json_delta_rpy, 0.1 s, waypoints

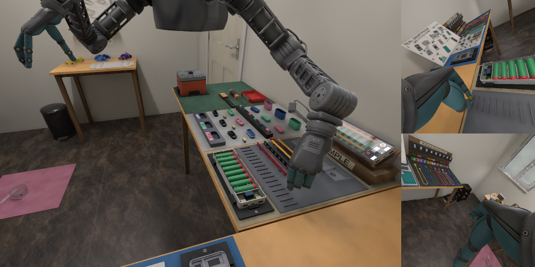R 529 -36 313, 0 0 -100, 100 0 0, 96, tips 15 -12 123, 21 106 124, 4 106 125, -13 107 122. L 243 647 60, -1 0 -100, -99 -12 1, 1, tips 15 -36 124, 16 -60 125, 7 -43 71, -10 -40 63. Base. Camera 659 715 431, -61 -58 -53, -69 73 0

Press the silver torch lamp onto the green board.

{"right": {"position": {"x": 0.0, "y": -0.4, "z": 0.2}}, "left": {"position": {"x": 13.7, "y": -15.7, "z": -0.2}, "rotation": {"roll": -0.2, "pitch": -0.1, "yaw": 11.7}, "grip": 0.00, "thumb": {"thumb_x": 0.0, "thumb_y": -1.8, "thumb_z": -0.5}, "index": {"index_x": -0.1, "index_y": 2.1, "index_z": -0.6}, "middle": {"middle_x": -0.1, "middle_y": 0.3, "middle_z": 0.4}, "ring": {"ring_x": 0.0, "ring_y": 0.0, "ring_z": -0.1}}, "base": {"forward": -0.2, "left": 0.0, "turn_left": 0.0}}
